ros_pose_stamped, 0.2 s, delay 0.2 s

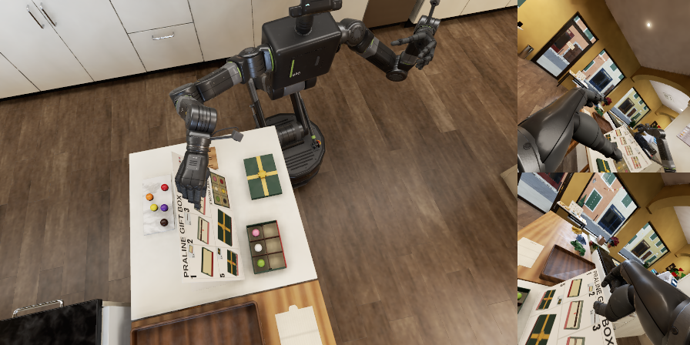R 586 -568 1188, 34 -22 -91, 79 -45 41, 18, tips 15 23 124, 15 70 126, 7 43 74, -10 40 66, -21 39 59. L 355 225 1233, 9 -99 5, -96 -10 -25, 96, tips 15 12 123, 21 -106 124, 4 -106 125, -13 -107 122, -28 -104 102. Base. Camera 916 -492 1940, -42 12 -90, 36 93 -4
right_pose: {position: {x: 0.5864, y: -0.5682, z: 1.1882}, orientation: {x: 0.847, y: 0.490, z: 0.095, w: 0.185}}
right_gripper: {position: 0.0182}
right_thumb: {thumb_x: 0.0147, thumb_y: 0.0234, thumb_z: 0.1240}
right_index: {index_x: 0.0152, index_y: 0.0699, index_z: 0.1256}
right_middle: {middle_x: 0.0066, middle_y: 0.0433, middle_z: 0.0738}
right_ring: {ring_x: -0.0096, ring_y: 0.0404, ring_z: 0.0662}
right_little: {little_x: -0.0214, little_y: 0.0394, little_z: 0.0594}
left_pose: {position: {x: 0.3551, y: 0.2246, z: 1.2330}, orientation: {x: 0.444, y: -0.526, z: 0.593, w: 0.419}}
left_gripper: {position: 0.0960}
left_thumb: {thumb_x: 0.0150, thumb_y: 0.0120, thumb_z: 0.1231}
left_index: {index_x: 0.0211, index_y: -0.1057, index_z: 0.1242}
left_middle: {middle_x: 0.0040, middle_y: -0.1062, middle_z: 0.1253}
left_ring: {ring_x: -0.0126, ring_y: -0.1069, ring_z: 0.1215}
left_little: {little_x: -0.0281, little_y: -0.1044, little_z: 0.1022}
base: {forward: 0.0000, left: 0.0000, turn_left: 0.000}

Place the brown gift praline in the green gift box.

right_pose: {position: {x: 0.5858, y: -0.5684, z: 1.1880}, orientation: {x: 0.846, y: 0.490, z: 0.097, w: 0.184}}
right_gripper: {position: 0.0185}
right_thumb: {thumb_x: 0.0140, thumb_y: 0.0233, thumb_z: 0.1241}
right_index: {index_x: 0.0151, index_y: 0.0695, index_z: 0.1255}
right_middle: {middle_x: 0.0065, middle_y: 0.0434, middle_z: 0.0736}
right_ring: {ring_x: -0.0096, ring_y: 0.0405, ring_z: 0.0663}
right_little: {little_x: -0.0213, little_y: 0.0394, little_z: 0.0594}
left_pose: {position: {x: 0.3544, y: 0.2238, z: 1.2332}, orientation: {x: 0.444, y: -0.526, z: 0.593, w: 0.418}}
base: {forward: -0.0682, left: -0.0284, turn_left: -0.113}
